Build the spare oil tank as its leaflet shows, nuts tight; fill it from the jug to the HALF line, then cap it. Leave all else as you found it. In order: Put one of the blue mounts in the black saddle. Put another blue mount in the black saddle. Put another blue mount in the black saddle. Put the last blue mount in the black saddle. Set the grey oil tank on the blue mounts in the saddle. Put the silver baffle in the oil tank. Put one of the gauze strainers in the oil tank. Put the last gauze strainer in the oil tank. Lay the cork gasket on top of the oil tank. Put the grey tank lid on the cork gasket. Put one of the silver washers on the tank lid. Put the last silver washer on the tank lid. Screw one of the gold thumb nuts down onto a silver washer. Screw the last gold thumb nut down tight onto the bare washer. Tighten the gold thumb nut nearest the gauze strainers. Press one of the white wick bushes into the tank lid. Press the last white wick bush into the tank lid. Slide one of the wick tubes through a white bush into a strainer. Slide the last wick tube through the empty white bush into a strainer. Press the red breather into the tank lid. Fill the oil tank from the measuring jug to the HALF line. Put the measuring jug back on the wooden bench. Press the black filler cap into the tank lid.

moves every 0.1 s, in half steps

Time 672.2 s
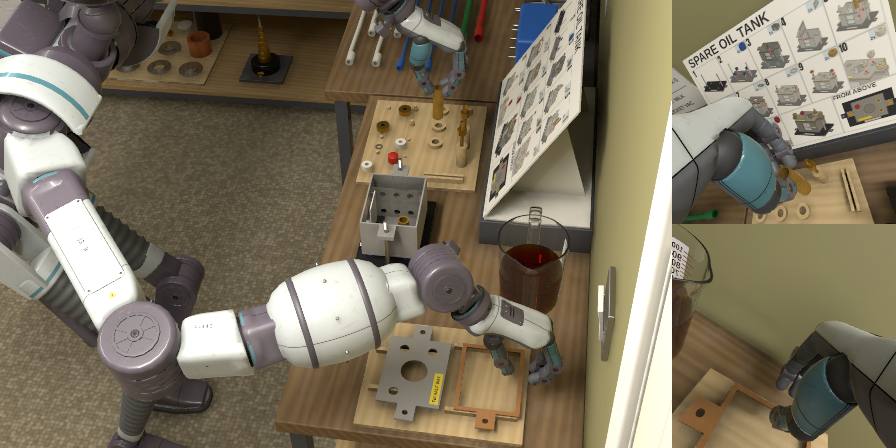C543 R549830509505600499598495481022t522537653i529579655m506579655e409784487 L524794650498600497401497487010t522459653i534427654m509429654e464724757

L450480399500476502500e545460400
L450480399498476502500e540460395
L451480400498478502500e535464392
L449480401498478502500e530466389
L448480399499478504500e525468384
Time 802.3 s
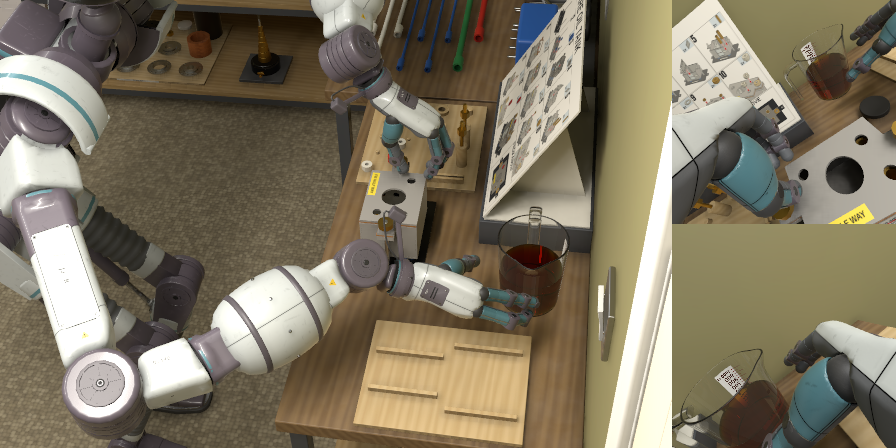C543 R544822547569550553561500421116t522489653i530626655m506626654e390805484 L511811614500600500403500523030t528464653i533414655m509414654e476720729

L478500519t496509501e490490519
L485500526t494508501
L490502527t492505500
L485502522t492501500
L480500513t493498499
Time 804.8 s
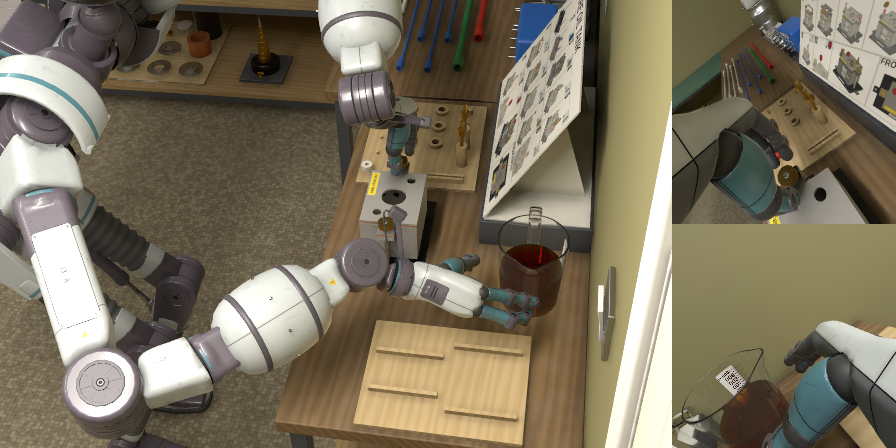C543 R544822547569550553561500421116t522489653i530626655m506626654e390805484 L505811620500600500473500404037t521470654i533413655m509414655e480714695

L500502498
L499504496t500497500i500503500m500502500
Lt500494500i500506500m500505500
Lt500494500i500506500m500505500
Lt500495500i500506500m500505500
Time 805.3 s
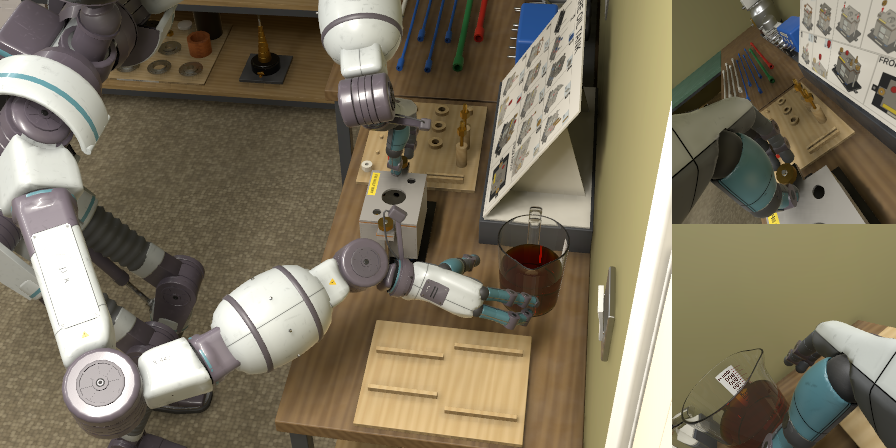C543 R544822547569550553561500421116t522489653i530626655m506626654e390805484 L505811619500600500473500404029t521466654i533418655m509417655e480715694

L500500500t500495500i500506500m500505500
Lt500495500i500501500m500505500
Lt500495500i500500499m500505500
Lt500493498i499506498m500503499
Lt502483494i498513496m500508496
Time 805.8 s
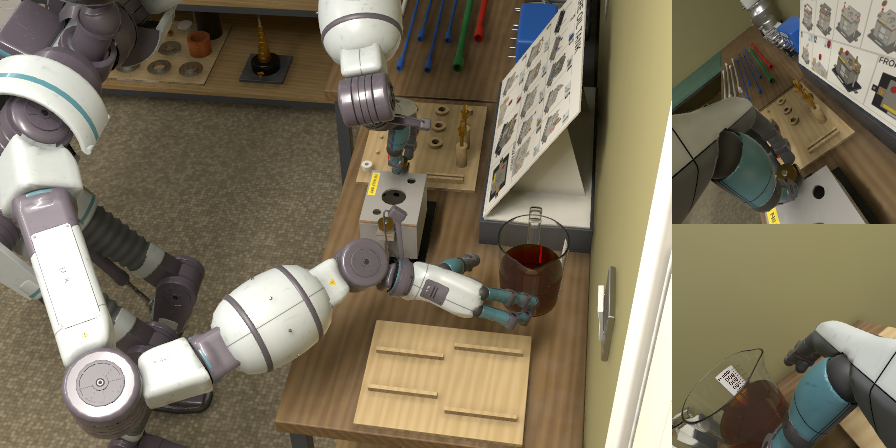C543 R544822547569550553561500421116t522489653i530626655m506626654e390805484 L505811619500600500473500404018t521460654i534421655m509423655e480715694

Lt503474490i498517495m499512494
L500500500500506500500t503474490i498516495
L500500500500538500500
L500500502500574500500m500511495e490480545
L500500502498594500500
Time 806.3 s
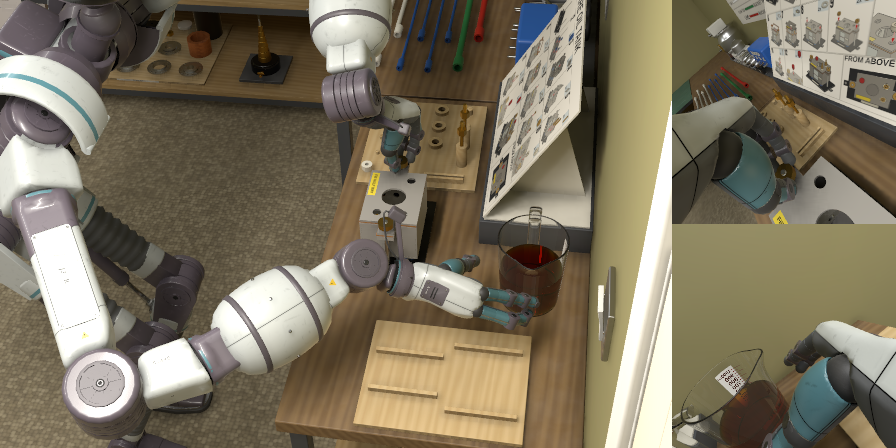C543 R544822547569550553561500421116t522489653i530626655m506626654e390805484 L505811619499600501449500414015t522459653i534423654m508424654e479713698

L500500502498598500500t503472489i497516495m500513494e485484579
L503500503498598500500t504468487i497518494m499515493
L503500503498598500500t504465485i496519493m499516493e480496601
L502500502496598501500t504464485e484522617
L502500502496598501500e488556628
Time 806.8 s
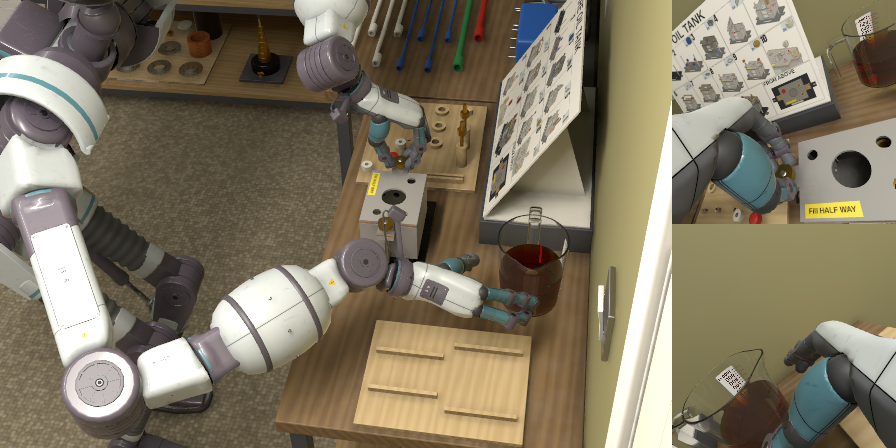C543 R544822547569550553561500421116t522489653i530626655m506626654e390805484 L505811620499600501400500492014t521459653i534424654m508425654e475712720

L505500503496596501500
L505500503496596501500e474544611
L504500501496590501500
L504500501496582501500e475526571
L504502501497574503500
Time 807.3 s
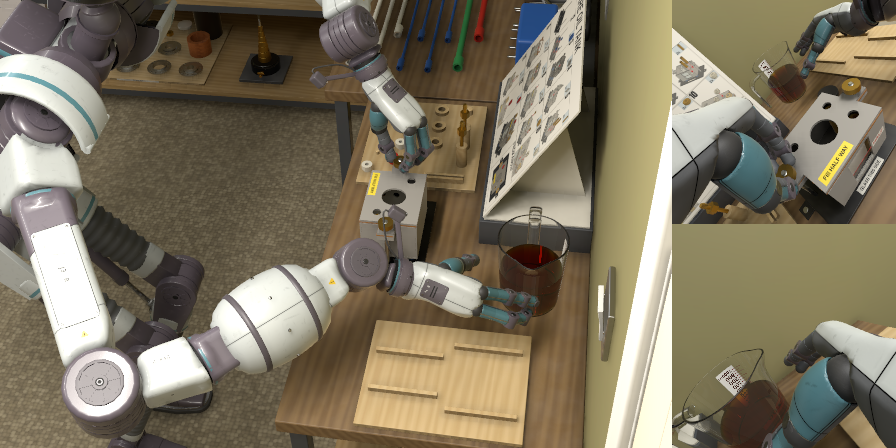C543 R544822547569550553561500421116t522489653i530626655m506626654e390805484 L505811620500600501420499560014t523459653i534424654m507426653e470723745

L504502501497568503500e485512534
L504500501498562502500
L504500499498560500500
L503500497497560503500t498464484i497521493m500512494e511570522
L502500498497560503500e519604520
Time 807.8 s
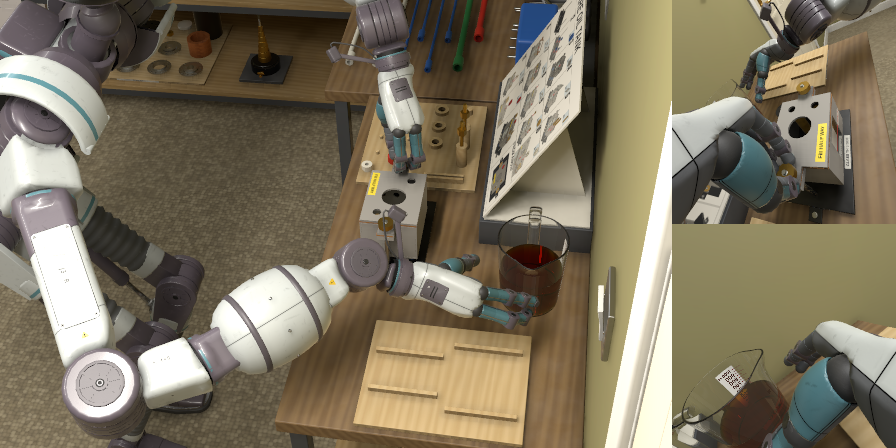C543 R544822547569550553561500421116t522489653i530626655m506626654e390805484 L506811621500600500469500595014t526459653i534423655m507427653e469730751

L502500498498562502500e523618511
L502500498498568502500
L501500496498574502500
L499500496498580502500t495465485i496522492
L499500496501588504500
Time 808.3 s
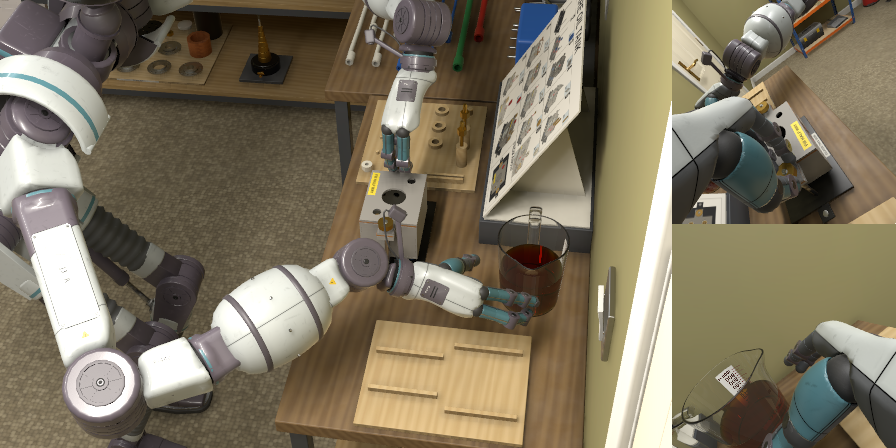C543 R544822547569550553561500421116t522489653i530626655m506626654e390805484 L506811621501600499524500597013t527458653i534422655m507427653e475752749

L499500496501578504500e534534435
L497500497500546502500t493466484i496523491
L495500497500518502500
Lt489466485m501509496
hold
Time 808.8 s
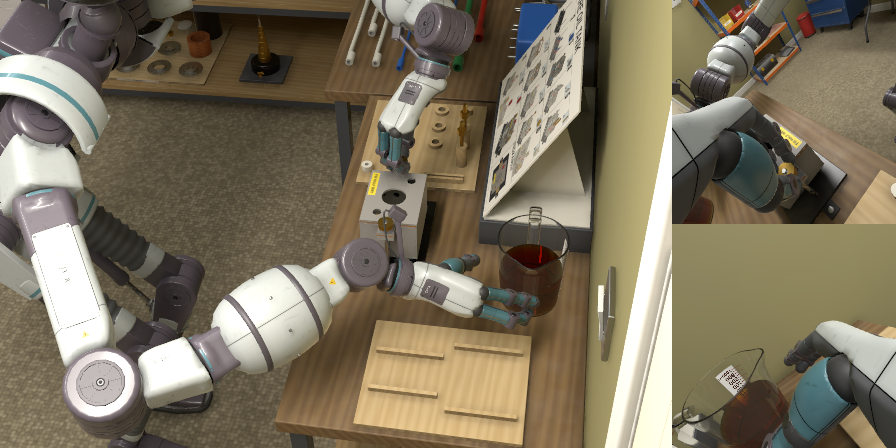C543 R544822547569550553561500421116t522489653i530626655m506626654e390805484 L507811621500600499556501583013t529458653i534421655m507428653e479757741

Lt495481494i498513496m501505498
Lt499498500i500501500m500501500
Lt500500499i500499500m500500499
Lt499500500m500499500
Li500499500m500498500
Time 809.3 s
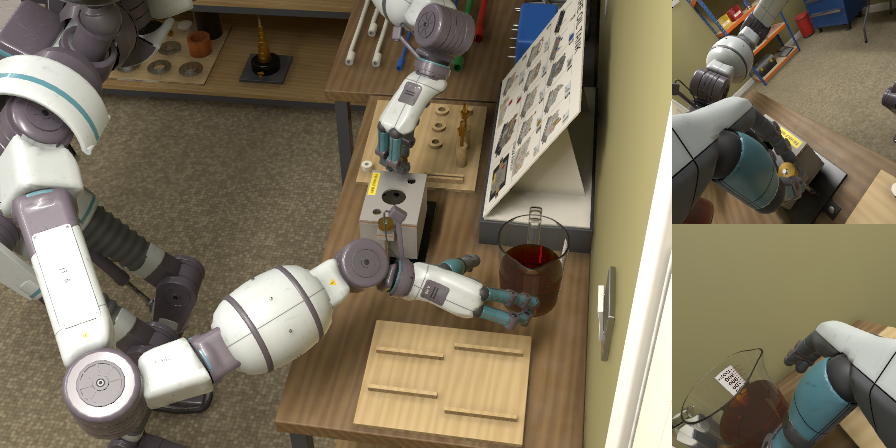C543 R544822547569550553561500421116t522489653i530626655m506626654e390805484 L507811620500600499557501582017t531461653i535420656m507428653e480757740

Lt499500500i500499500m500498500
Lt498503499i500496500m500494500
Lt494508499i499494499m501488500
L498500500t491509500i499496499m502486501
Lt493506500m502493501
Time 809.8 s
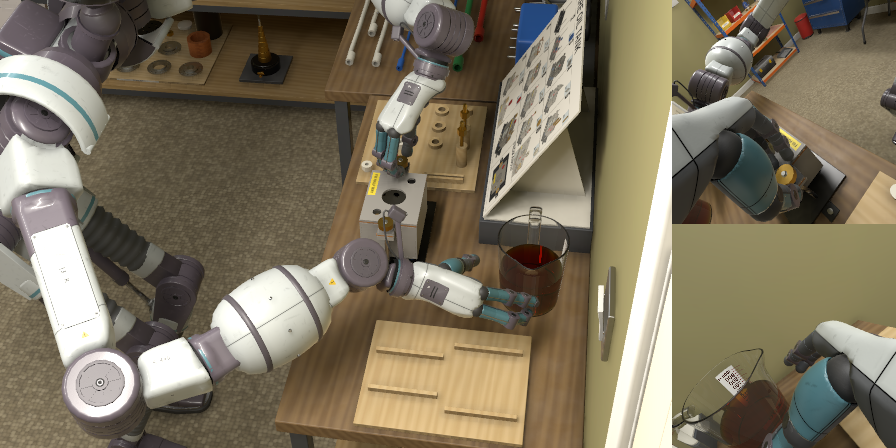C543 R544822547569550553561500421116t522489653i530626655m506626654e390805484 L506811620500600499557501582035t524469653i534414655m508414654e480757740

Lt497502501m501499501
hold
L499484496502498500500t499499500
L498452490502492500500
L496436481500482500500i500501500e498460498
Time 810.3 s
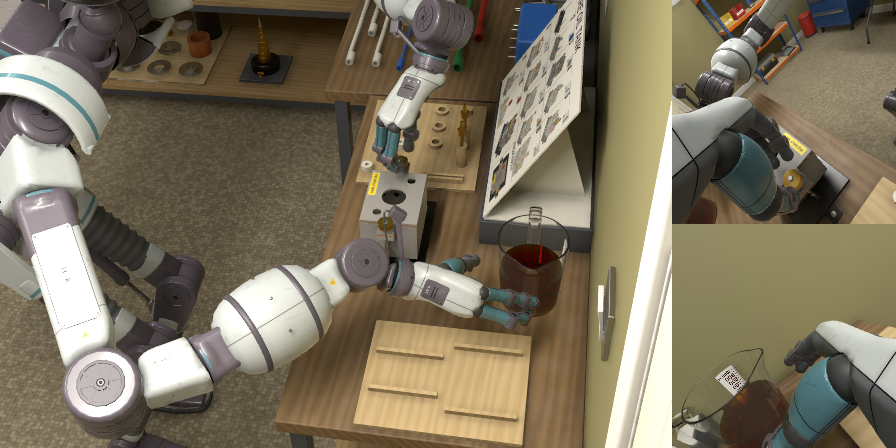C543 R544822547569550553561500421116t522489653i530626655m506626654e390805484 L506807620500600500555500583035t521469653i534414655m509414654e480755740

L494454475500468500500
L494480473500458500500
L493496471500454500500
L493498471500456498500e492470508
L493498469500458498500e493462504
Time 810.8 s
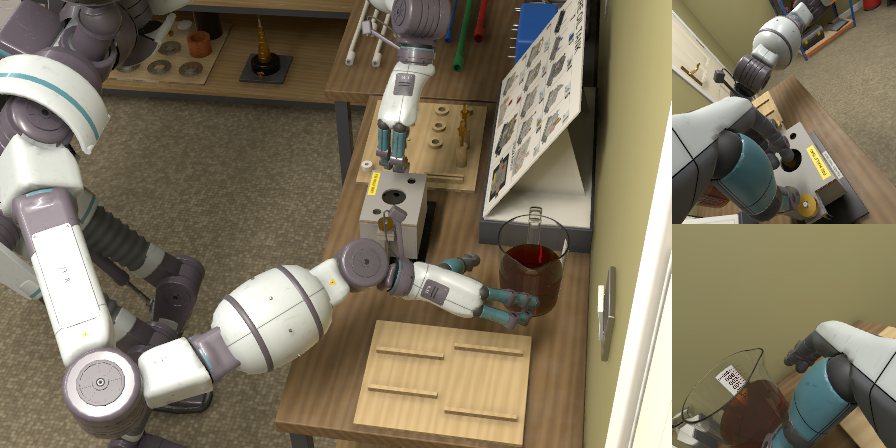C543 R544822547569550553561500421116t522489653i530626655m506626654e390805484 L504801612500600501520499598034t521469653i534415655m509414654e478746741

L493498469498458498500e494462499
L493500469498460500500
L493500469498460498500
L493500469500458498500
L491498469500458498500e496448481
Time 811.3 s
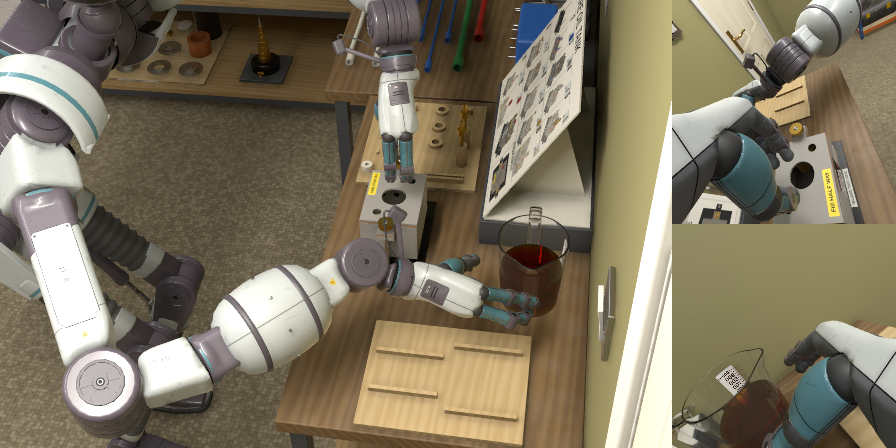C543 R544822547569550553561500421116t522489653i530626655m506626654e390805484 L503801604499600500484499599034t521469653i534415655m509414654e477736739

L490500467500460498500e497448476
L492500467500460498500e499454469
L493500469500458500500e500454463
L493500469500458500500
L493498469500460498500
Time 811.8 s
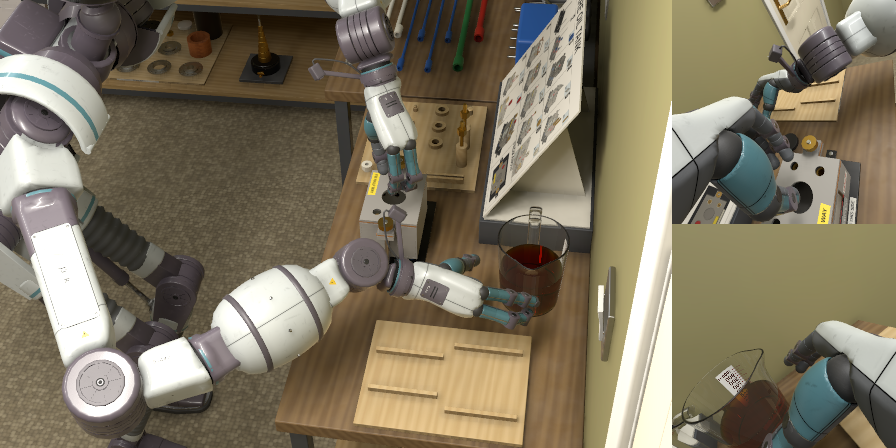C543 R544822547569550553561500421116t522489653i530626655m506626654e390805484 L501801596499600500453499588034t521469653i534415655m509414654e477724731

L493500469500460498500
L492498467500458498500
L492500467502458498500e505470441
L492498467502458498500e504470436
L490500467502458498500e505476431
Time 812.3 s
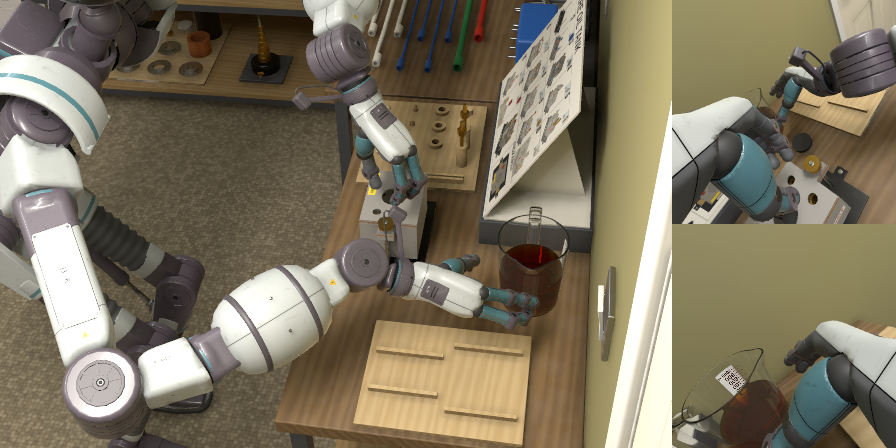C543 R544822547569550553561500421116t522489653i530626655m506626654e390805484 L499800587499600500422500562034t521469653i534415655m509414654e478718717

L491504469502454500500e505480425
L493508469502454500500e505482421
L493514471502454498500e503484423
L494524475502462498500e504496429
L495538479e508512447
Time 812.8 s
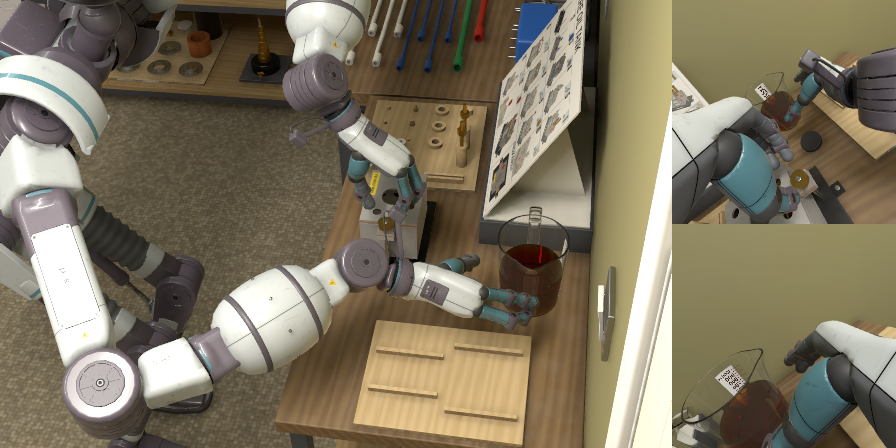C543 R544822547569550553561500421116t522489653i530626655m506626654e390805484 L497804580500600500404500529034t521469653i534415655m509414654e480714699

L497542486500494500500e509518467
L499534494
L498518500500500500500
L498508500
hold
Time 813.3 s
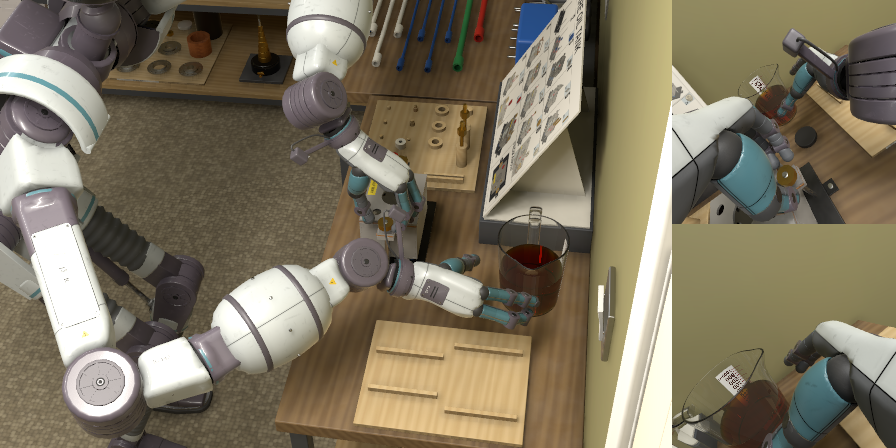C543 R544822547569550553561500421116t522489653i530626655m506626654e390805484 L497810579500600500404500529034t521469653i534415655m509414654e481717695

hold
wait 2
L500504502
L500508502t500499500i500502500m500501500
L500508502t500496500i500505500m500504500
Li500505500
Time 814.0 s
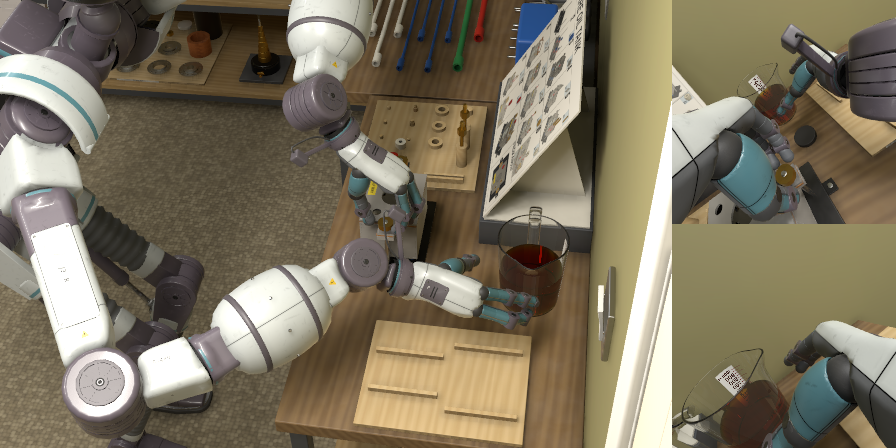C543 R544822547569550553561500421116t522489653i530626655m506626654e390805484 L497811579500600500404500529033t521469653i534416655m509415654e481718695

Lt500496500i500506500m500504500
Lt500496500i500506500m501504500
Li500506500m501504500
Lt500496500i500500499m500505500
Lt500496500m499500500
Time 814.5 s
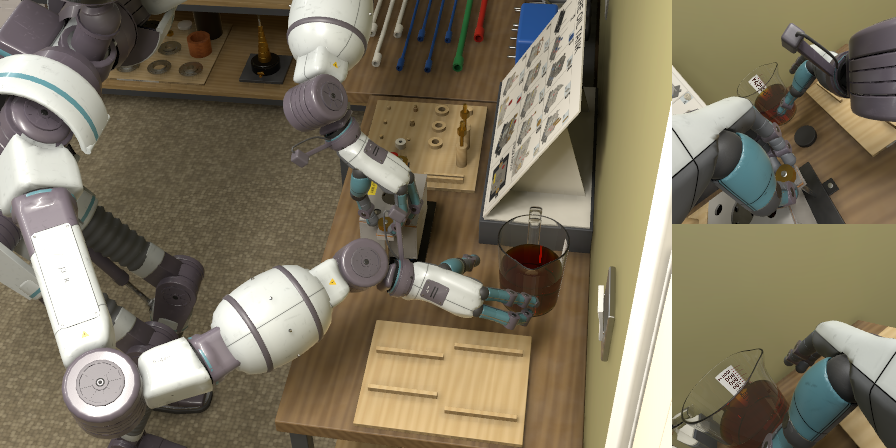C543 R544822547569550553561500421116t522489653i530626655m506626654e390805484 L497811579500600500404500529020t522463653i534423655m509422655e481718695

Lt500494499i499507499m499503499
Lt501483495i498513497m500508497
Lt503475491i497518495m500513495
Lt503474490i497517494m499512494
L500500500500506498500
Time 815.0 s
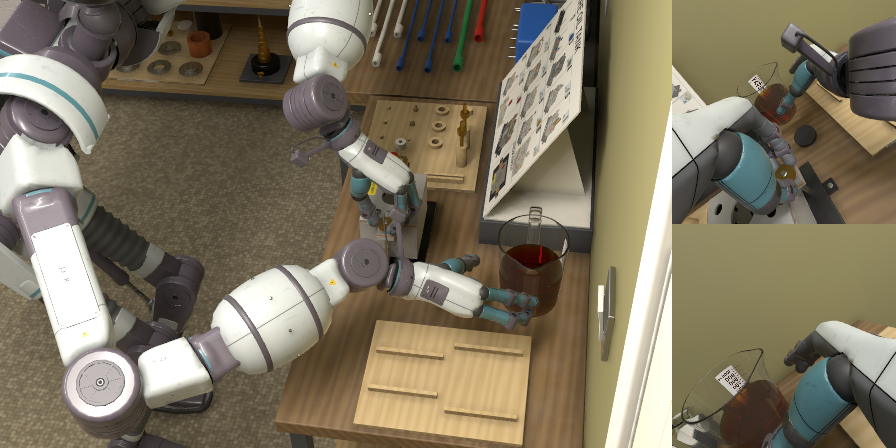C543 R544822547569550553561500421116t522489653i530626655m506626654e390805484 L497811579500600500404500529015t521460653i534425655m508424654e481718695

L500500502500536500500t502477492i497515495m500510496e500506535
L502500502500568500500
L502500502500584500500t502475491i497516495m500511496e501520578
L502500502498584500500t501470488i497518493m500512494e495506561
L500502500498578502500t501467486i496521492m499513494e494498545
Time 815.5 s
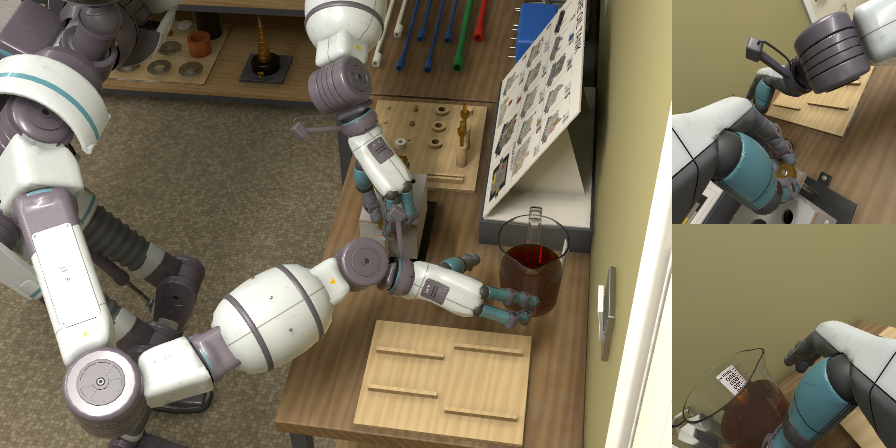C543 R544822547569550553561500421116t522489653i530626655m506626654e390805484 L497811579501600500437500578015t525460653i535424655m508425653e481720707

L500500500498568502500t500467486
L502500500498562502500t499467486m500513494
L502500500498560500500
L500500498498560500500e521586522
L500500498500560502500e527618519
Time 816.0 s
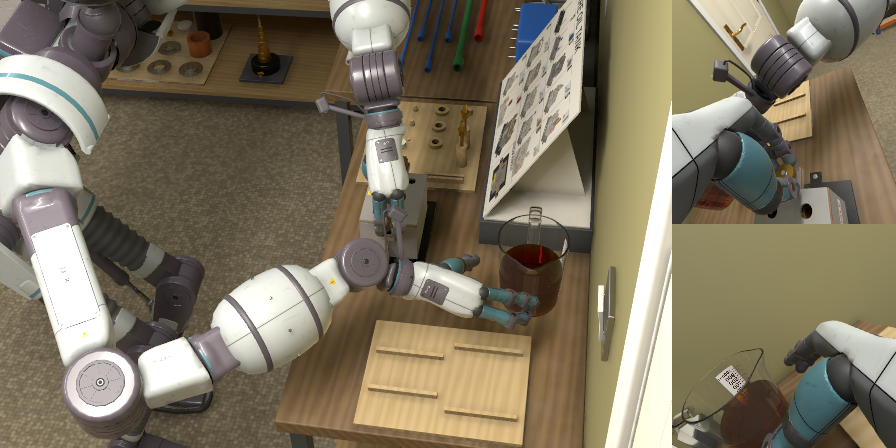C543 R544822547569550553561500421116t522489653i530626655m506626654e390805484 L498811579501600500481500598014t525460653i535424655m508425653e483730714

L500500500500564502500
L500500500500570502500t498467486
L498500498500570502500
L498500498500550502500e510544471
Lt496467486i496522491
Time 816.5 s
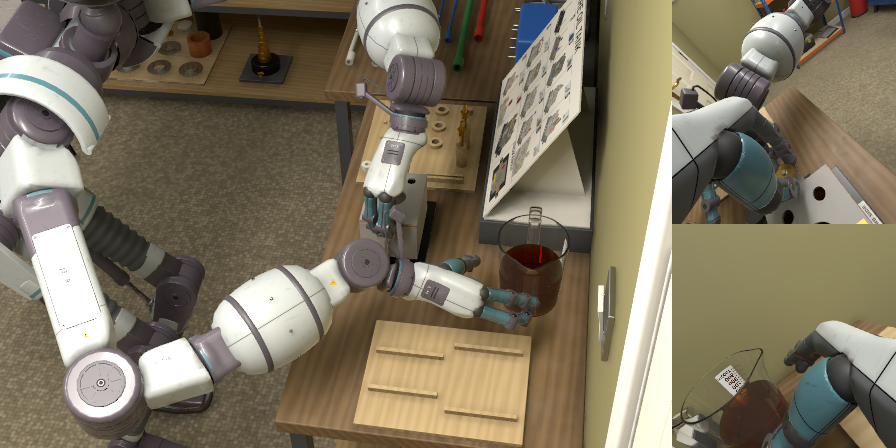C543 R544822547569550553561500421116t522489653i530626655m506626654e390805484 L498811579500600500535500594014t525459653i535424655m508425653e488752712

hold
hold
L496500501500526500500
L498500500500552498500
L498500498500566500500e509532441
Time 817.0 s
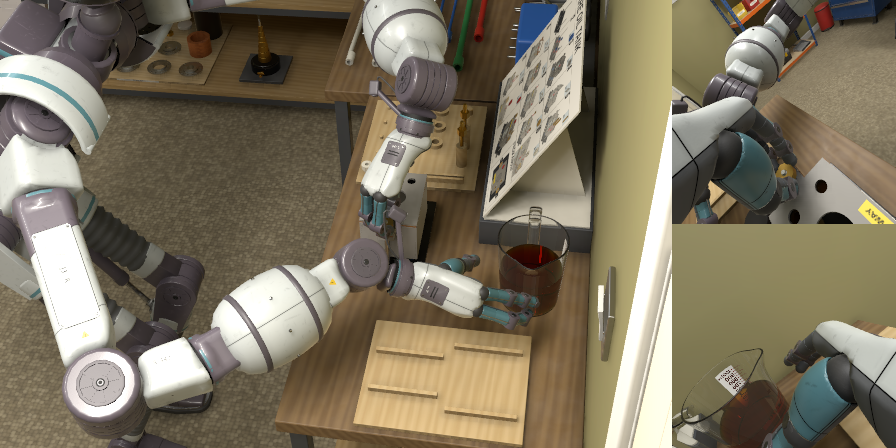C543 R544822547569550553561500421116t522489653i530626655m506626654e390805484 L498811579500600499555501584014t524459653i536425655m508425653e489756708

L496500499502562500500
L496500499502542500500t496467486
hold
hold
hold
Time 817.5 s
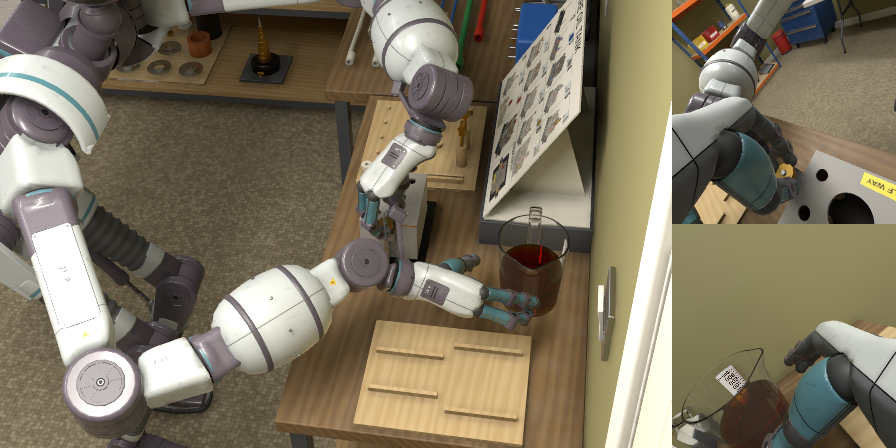C543 R544822547569550553561500421116t522489653i530626655m506626654e390805484 L498811579500600499572500569014t524460653i536425655m508425653e489759700

L496500501502528500500t495467486i495520492
L496500499502552500500e502508444
L498500498502566500500
L496498499502562500500
L496498499502542500500e499498449
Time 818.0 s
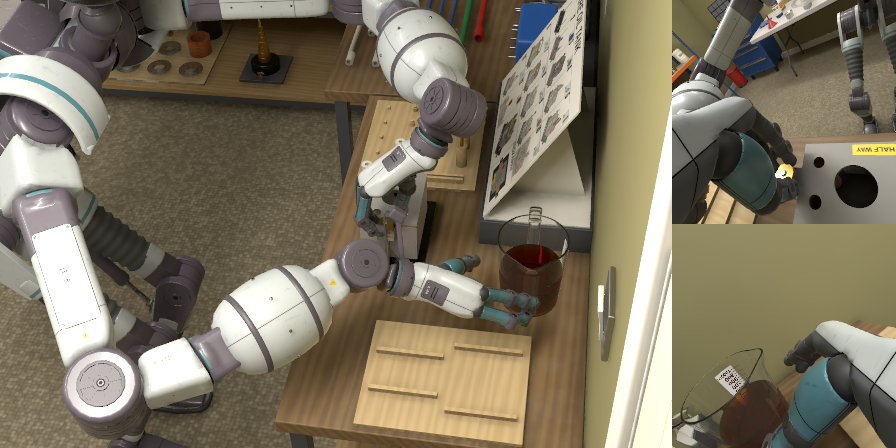C543 R544822547569550553561500421116t522489653i530626655m506626654e390805484 L498811579500600499594501534014t524460653i535425655m508425653e490761688

hold
Lt494467486m500511495
hold
L496500501502506500500
L496500501502528500500t493467486
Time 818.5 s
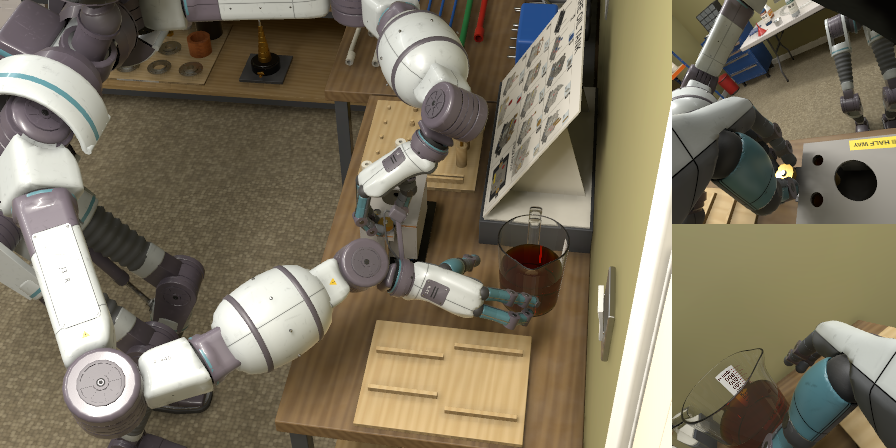C543 R544822547569550553561500421116t522489653i530626655m506626654e390805484 L498812579500600500596501529014t524460653i535425655m508426653e490761686

L496500501500552498500e496496448
L496500499500564498500
L496498499502562500500
L496498499504542499500
Lt492467485i496521492e496490474
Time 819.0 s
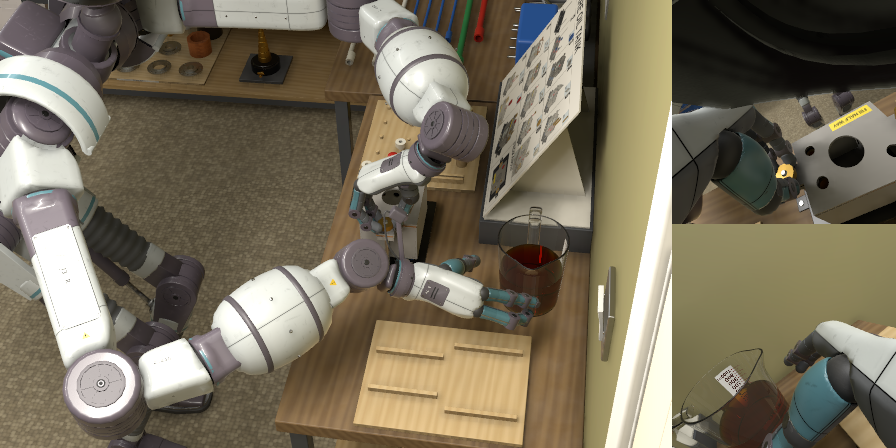C543 R544822547569550553561500421116t522489653i530626655m506626654e390805484 L498812579499600499599501487014t525460653i535425655m508426653e488761673

hold
L497500503502504498500
Lt496475491i496516494m500508496
Lt497491498i499505499m500503499
Lt499500500i500499500m500499500
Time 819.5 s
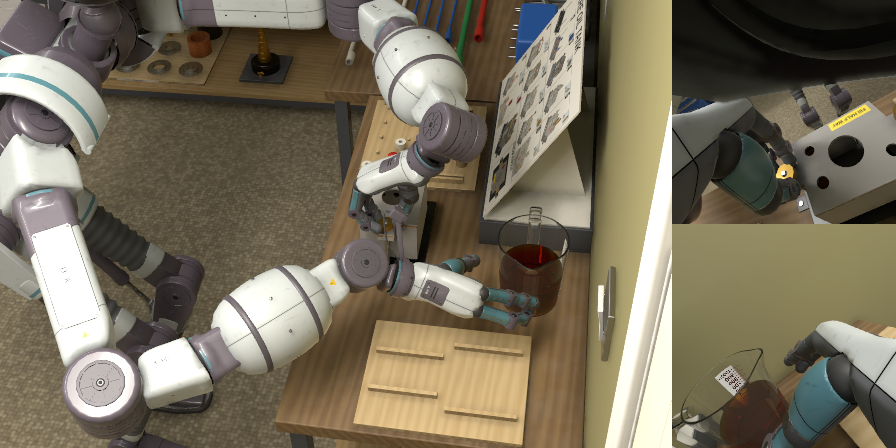C543 R544822547569550553561500421116t522489653i530626655m506626654e390805484 L498811579500600499599500486016t526462653i535424655m507426653e488760673

Lt499500500
Lt499500500i500499500m500498500
L500500500t499499499i500499500m500499500
Lt499501499i500497500m500497500
Lt498505499i500492499m501492500
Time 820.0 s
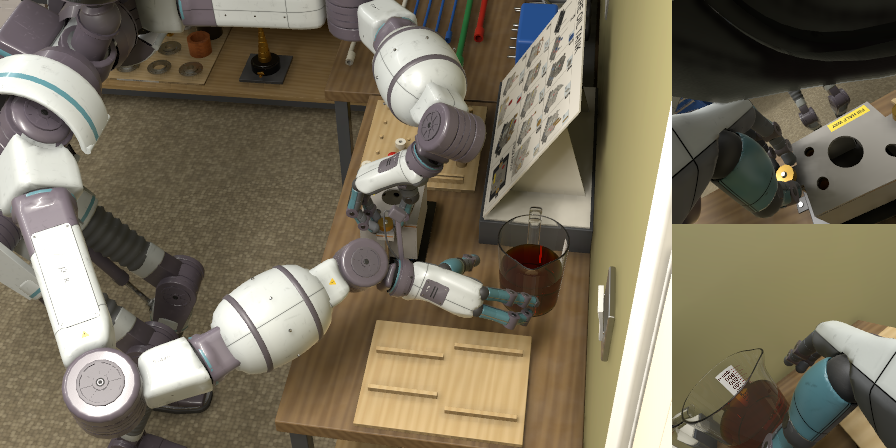C543 R544822547569550553561500421116t522489653i530626655m506626654e390805484 L498811579500600500599500485021t526464653i535422655m507423654e488760672

Lt496507500i499492500m501490501
Li499494500m501494501
L500494502t497499501i499502500m501501501
L498464511500496500500t499495500m501501500
L498438525500488500500t501483497i499509498m500507498e504466536
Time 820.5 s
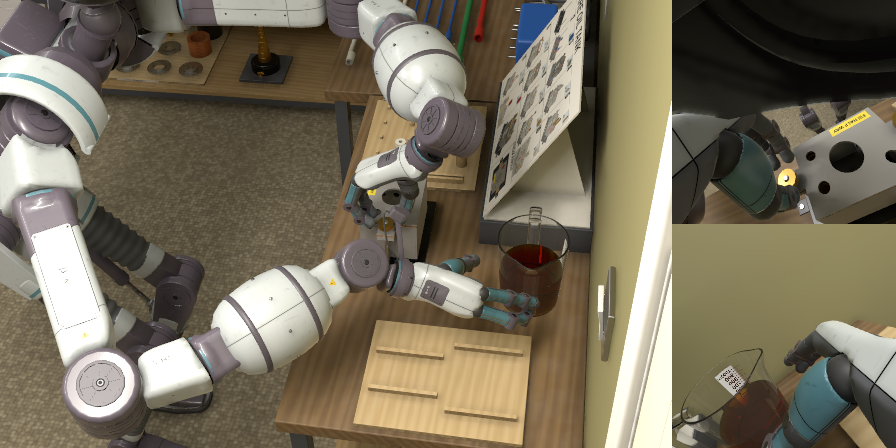C543 R544822547569550553561500421116t522489653i530626655m506626654e390805484 L498809580500600500599500486031t521468653i534418655m509416655e488759673

L495448550500472500500t500498500i500501500m500503500e508476580
L490482574500458500500t500494499i500503499m500504499e510496615
L492506590498450502500t499506502i500497501m500499501e505510640
L493508594498448502500e497510646
L491512594498448502500e487508649
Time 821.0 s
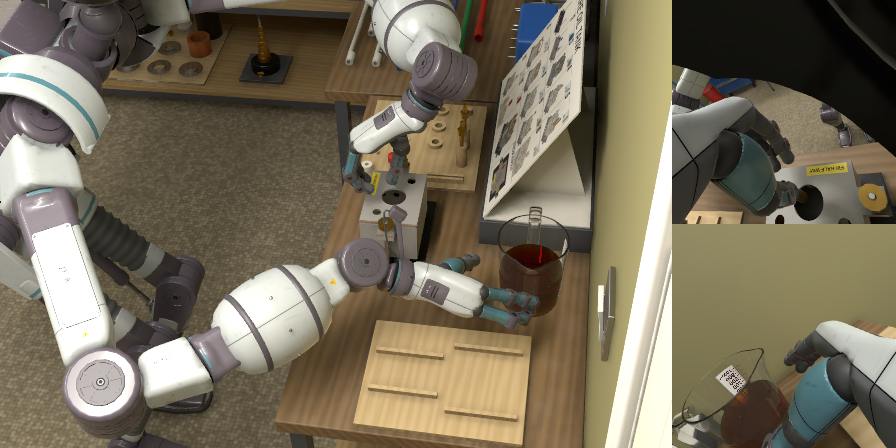C543 R544822547569550553561500421116t522489653i530626655m506626654e390805484 L496804600501600500597499525025t521464653i533419655m509419654e489756701

L488510593498448502500t500502500
L488508593498448502500
L488512593498448502500e462508638
L489512595500448502500e452500638
L491510594500448502500e444502634
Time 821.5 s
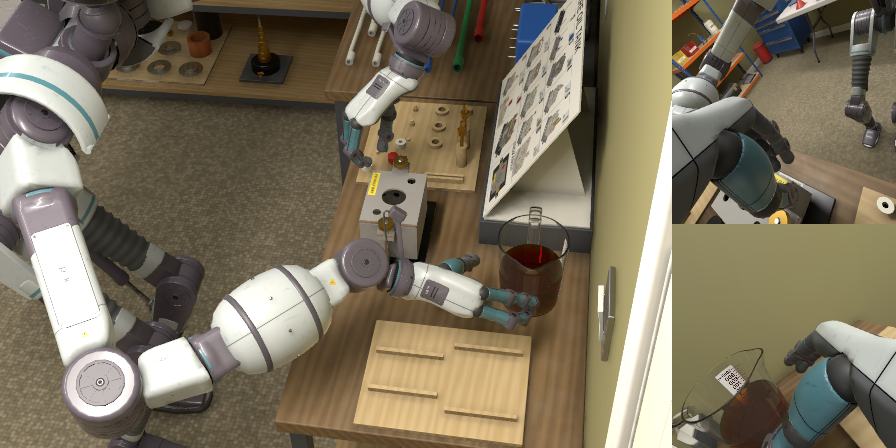C543 R544822547569550553561500421116t522489653i530626655m506626654e390805484 L492806623501600501575499566026t521465653i533419655m509419654e481757737

L488508593498448500500e437502627
L488512591498448500500e430502623
L490518582498448500500e427498611
L492532572500452502500
L494550555500466502500
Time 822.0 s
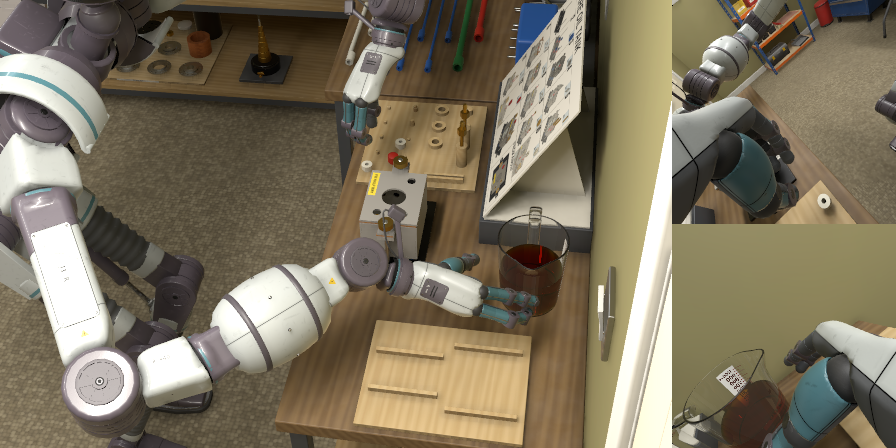C543 R544822547569550553561500421116t522489653i530626655m506626654e390805484 L490811644500600500540500592026t521466653i533419655m509419654e464757767

L495568540500482500500
L499582523
L500582508e495528505
L500558502
L500524500
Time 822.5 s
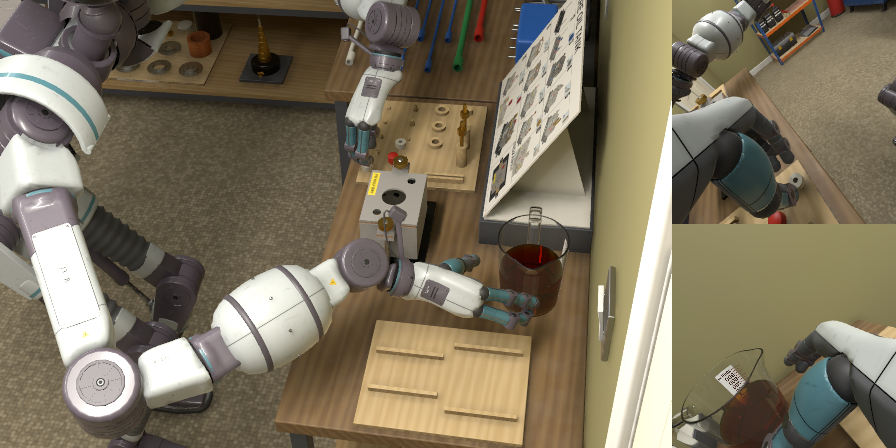C543 R544822547569550553561500421116t522489653i530626655m506626654e390805484 L489829648500600500535500594026t521466653i533419655m509419654e459764773

hold
hold
L500500500
hold
L500504500
L500516498
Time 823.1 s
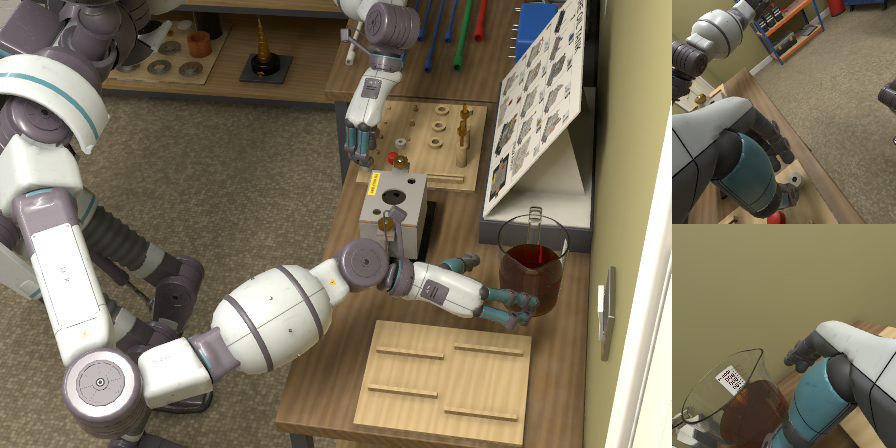C543 R544822547569550553561500421116t522489653i530626655m506626654e390805484 L489829648501600500535500594026t521466653i533419655m509419654e459765773

L497530497498500502500
L497536497
L500532500
L500522500
L500512500
